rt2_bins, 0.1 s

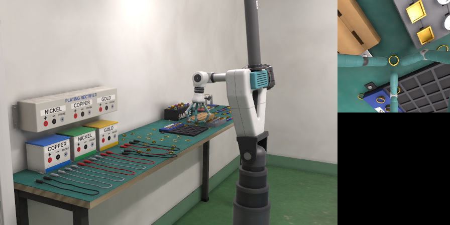R 565 -489 -1, 4 7 -100, -57 82 4, 26, tips 0 -20 167, 17 10 168, -16 10 168. Base. Camera -594 1526 542, 55 -81 -19, -83 -56 0

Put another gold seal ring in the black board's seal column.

0 128 128 126 128 128 128 217 128 128 128 128 128 128 128 128 128 128 128 128
